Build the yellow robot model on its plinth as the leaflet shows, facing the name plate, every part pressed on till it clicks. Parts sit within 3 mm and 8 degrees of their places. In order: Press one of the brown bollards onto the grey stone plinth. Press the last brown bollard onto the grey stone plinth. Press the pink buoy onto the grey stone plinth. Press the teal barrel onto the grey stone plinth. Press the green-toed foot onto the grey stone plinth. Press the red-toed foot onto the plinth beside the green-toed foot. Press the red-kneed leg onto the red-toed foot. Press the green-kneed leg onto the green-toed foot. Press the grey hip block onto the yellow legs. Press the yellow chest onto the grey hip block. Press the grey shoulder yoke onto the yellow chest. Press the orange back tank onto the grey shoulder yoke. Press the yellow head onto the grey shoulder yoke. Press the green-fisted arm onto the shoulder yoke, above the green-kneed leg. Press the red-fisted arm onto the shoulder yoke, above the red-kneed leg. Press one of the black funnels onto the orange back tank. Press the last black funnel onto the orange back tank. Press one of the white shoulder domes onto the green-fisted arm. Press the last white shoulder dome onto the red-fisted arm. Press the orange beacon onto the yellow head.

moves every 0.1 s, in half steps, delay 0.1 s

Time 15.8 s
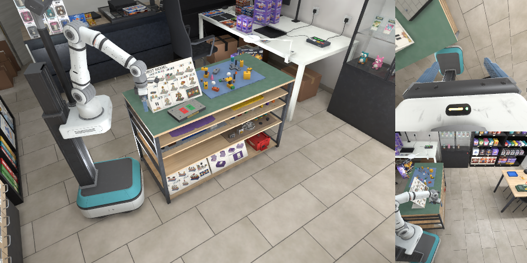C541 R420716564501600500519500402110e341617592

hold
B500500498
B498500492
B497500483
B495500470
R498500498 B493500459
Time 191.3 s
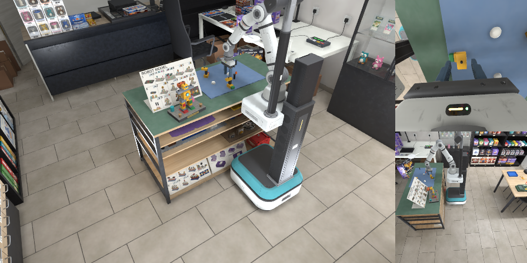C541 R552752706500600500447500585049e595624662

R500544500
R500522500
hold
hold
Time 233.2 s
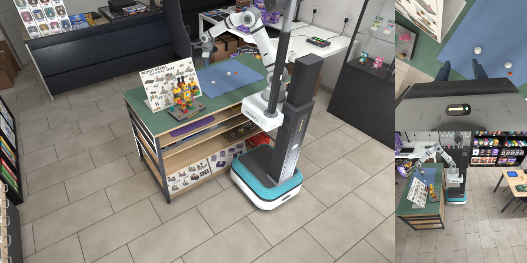C541 R514734709499600500528500596052e580630662

R545590564502510500500
R533590548502508500500
R522580529
R511566517500504500500
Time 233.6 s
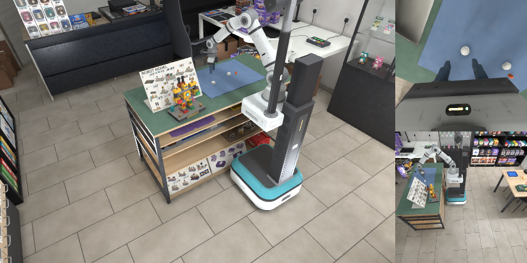C541 R524752722499600500535500594052e578636673

R504544508
R502520502
hold
hold
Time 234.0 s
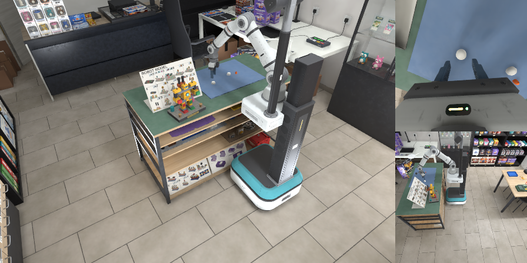C541 R525762725499600500537500593052e575641677

R500500500
R500504500
R500520500
R500540500
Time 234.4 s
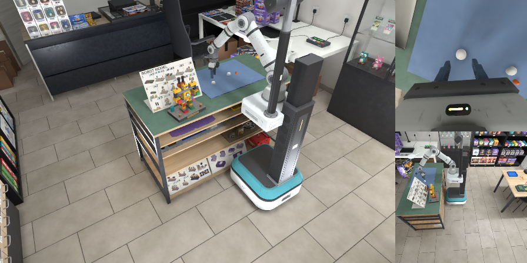C541 R525762725499600500537500593052e575641677

R500558500502500498500
R500564500
R500558498
R500544500
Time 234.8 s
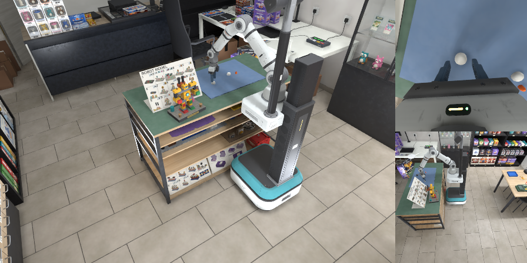C541 R525772725500600501537499593052e571646681

R500522500
hold
hold
hold
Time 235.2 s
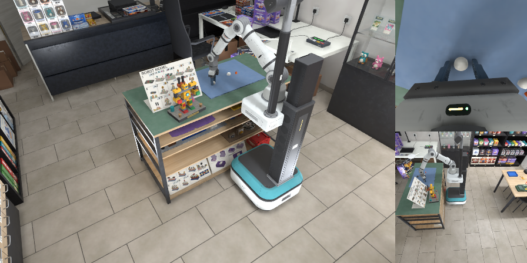C541 R525778725500600501537499593052e569649683

R500500500
R500500500500500500460
R500500500500500500460
R500500500500500500460
R500500500500500500460
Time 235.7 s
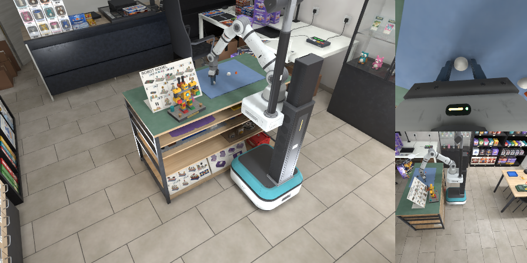C541 R525778725500600501537499593043e569649683

R500500500500500500462
hold
R500484500
R500458498
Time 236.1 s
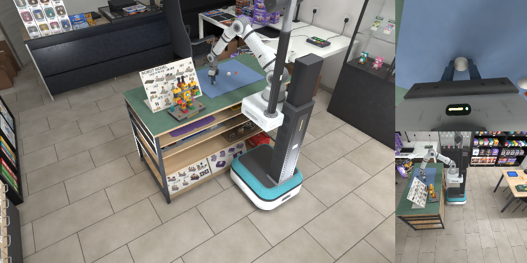C541 R525778725500600501537499593032e569649683

R498426492
R493400482500498500500
R484388465498496500500
R477388447498494500500
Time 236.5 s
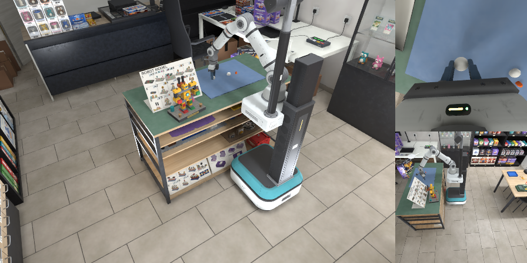C541 R524762723500600501536499593032e574642677

R470396430498494500500
R462404420500494500500
R457414412500492500500
R455422405500492500500
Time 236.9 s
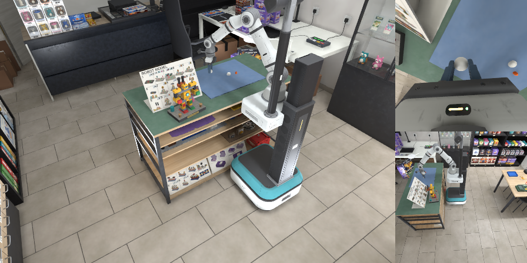C541 R518742709500600501532499595032e579631665

R453430401498492500500
R451436397498490500500
R450444395498490500500
R448448391498490500500
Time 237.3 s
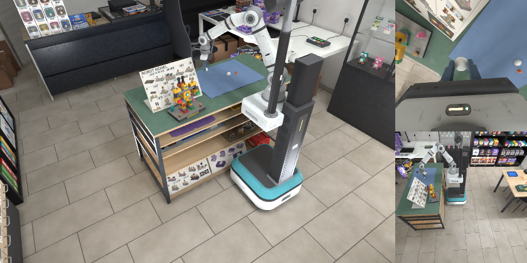C541 R507727686500600501525499597032e581626650

R448454389498490500500
R448458387500490500500
R446466387500490500500
R446472385498490500500
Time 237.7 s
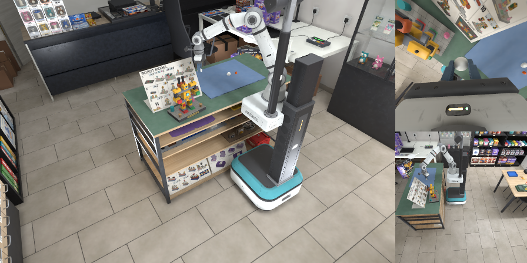C541 R496718663500600501518499598032e579625641

R448484391498490500500
R453496401498492502500
R466514426498494502500
R480532459
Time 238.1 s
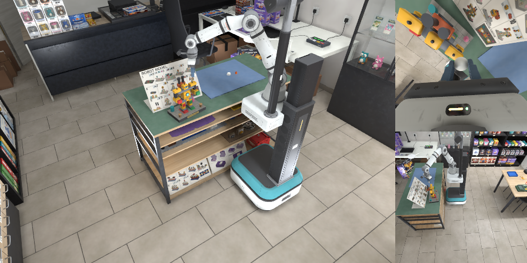C541 R487716645500600500513500599032e575627636

R493534488500498500500
R500522498
hold
hold
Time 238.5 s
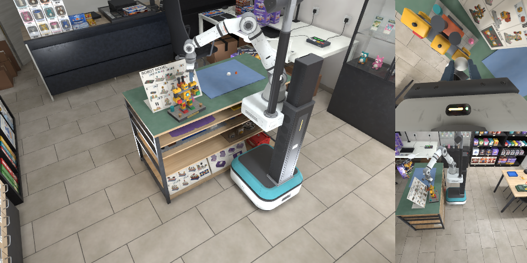C541 R485722642500600500512500599032e571629634

hold
hold
hold
R500506502
R498516502
